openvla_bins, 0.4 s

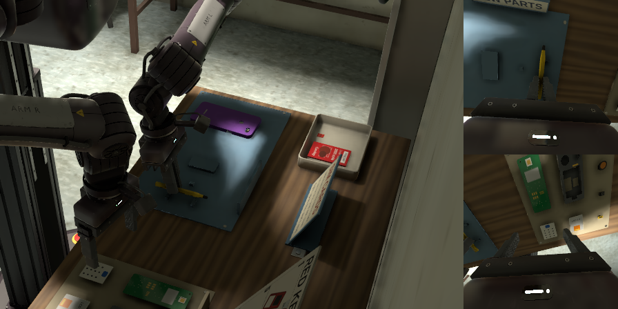R -205 149 1161, -4 76 65, -54 53 -66, 92. L -115 60 1349, 15 82 55, -32 57 -76, 8. Base. Camera 1741, 4 -76 -65

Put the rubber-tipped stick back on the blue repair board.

128 128 128 128 128 128 214 129 135 133 132 133 129 42 128 128 128
